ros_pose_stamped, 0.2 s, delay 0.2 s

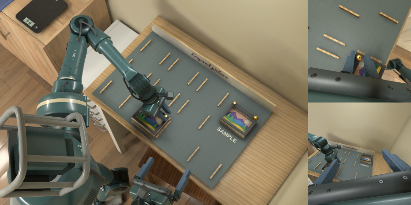R 376 -17 1288, 51 82 -26, 84 -42 34, 110. L 378 266 977, 39 -22 -89, -49 -87 0, 23. Base. Camera 381 -289 2379, -3 40 -92, 100 -5 -5
right_pose: {position: {x: 0.3760, y: -0.0172, z: 1.2879}, orientation: {x: -0.612, y: -0.503, z: -0.577, w: 0.197}}
right_gripper: {position: 0.1100}
left_pose: {position: {x: 0.3781, y: 0.2664, z: 0.9770}, orientation: {x: 0.941, y: -0.247, z: 0.224, w: 0.057}}
left_gripper: {position: 0.0232}
base: {forward: 0.0000, left: 0.0000, turn_left: 0.000}

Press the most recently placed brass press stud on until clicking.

right_pose: {position: {x: 0.3759, y: -0.0172, z: 1.2879}, orientation: {x: -0.612, y: -0.503, z: -0.577, w: 0.197}}
left_pose: {position: {x: 0.3782, y: 0.2659, z: 0.9904}, orientation: {x: 0.955, y: -0.251, z: 0.152, w: 0.038}}
left_gripper: {position: 0.0002}
